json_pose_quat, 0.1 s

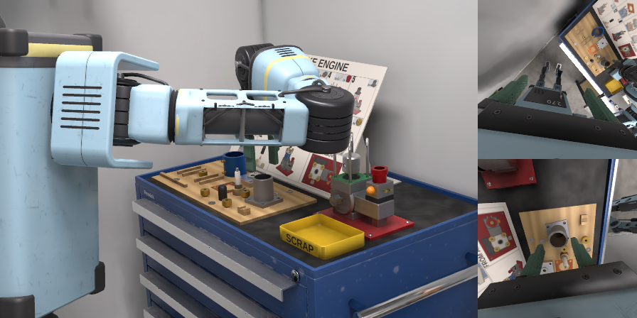R 390 -352 97, 0 0 -100, -89 46 0, 52. L 361 -10 478, 0 0 -100, 0 -100 0, 110. Base. Camera -997 -889 558, 88 37 -29, 37 -93 -6
{"right": {"position": [0.390, -0.352, 0.097], "rotation": [0.003, 0.518, -0.856, 0.001], "gripper": 0.052}, "left": {"position": [0.361, -0.010, 0.478], "rotation": [0.001, -1.000, 0.000, -0.002], "gripper": 0.110}, "base": [0.000, 0.000, 0.000]}

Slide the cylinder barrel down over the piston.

{"right": {"position": [0.389, -0.352, 0.088], "rotation": [-0.003, 0.518, -0.856, 0.000]}}
